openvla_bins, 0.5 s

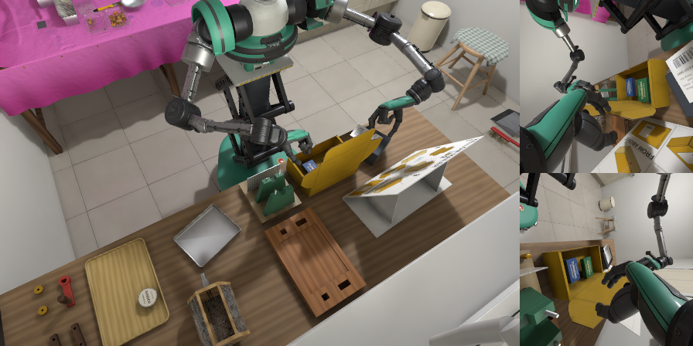R 142 -55 1068, 48 71 51, 54 -70 47, 38, tips 15 22 124, 24 74 125, 7 75 125, -10 41 65, -21 39 59. L 424 -143 1102, -20 94 27, 96 24 -11, 40, tips 15 -20 124, 23 -74 125, 6 -74 125, -10 -40 66, -22 -39 60. Base. Camera 1883, 3 -54 -84

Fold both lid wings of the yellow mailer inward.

143 148 90 123 112 72 107 128 129 128 128 128 128 128 128 128 128 128 128 128 128 128 128 128 128 128 128 128 106 128 128 128 128 128 128 128 128 128 128 128 128 128 128 128 128 128 128
